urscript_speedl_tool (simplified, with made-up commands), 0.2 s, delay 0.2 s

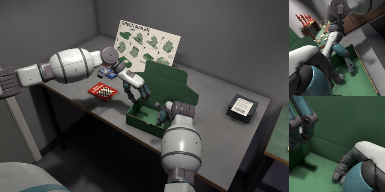R 91 871 812, -41 91 11, 33 4 94, 26, tips 22 34 153, 30 81 154, 6 80 154. L -19 785 868, 18 98 -7, -92 19 35, 26, tips 21 -35 153, 30 -82 155, 6 -82 155. Base. Camera 900, 1 66 75, 100 -2 0

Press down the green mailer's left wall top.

right: speedl(in_tool([0.000, 0.000, 0.000, 0.00, 0.00, 0.00]), a=5)
right: rq_move(190)
right: set_thumb([0.000, 0.000, 0.000])
right: set_index([0.000, 0.000, 0.000])
right: set_middle([-0.003, 0.006, 0.004])
left: speedl(in_tool([0.000, 0.009, 0.034, 0.00, 0.00, 0.00]), a=5)
left: rq_move(198)
left: set_thumb([0.000, 0.000, 0.000])
left: set_index([0.000, 0.000, 0.000])
left: set_middle([0.000, 0.000, 0.000])
set_base([0.000, 0.000, 0.00])
